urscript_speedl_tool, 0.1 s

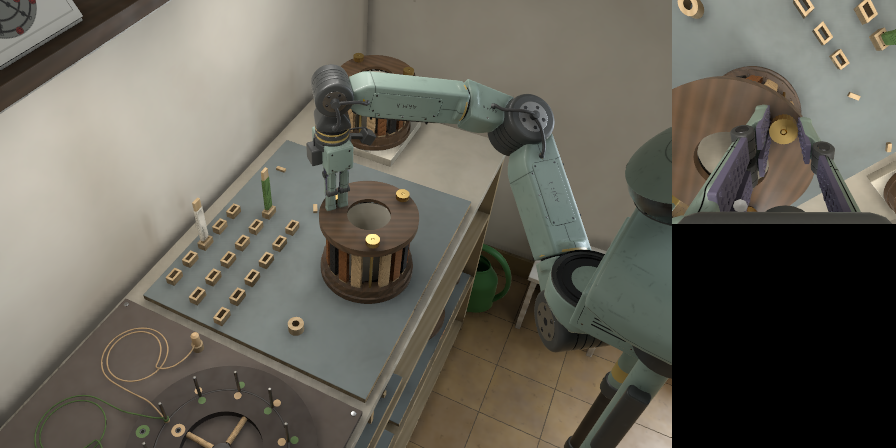R -9 856 912, 0 100 0, -37 0 93, 28. Base. Camera 1916, 0 72 70, 100 0 0

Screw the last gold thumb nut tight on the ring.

speedl(in_tool([0.004, 0.002, -0.011, 0.00, 0.00, 0.00]), a=5)
rq_move(116)
set_base([0.000, 0.000, 0.00])
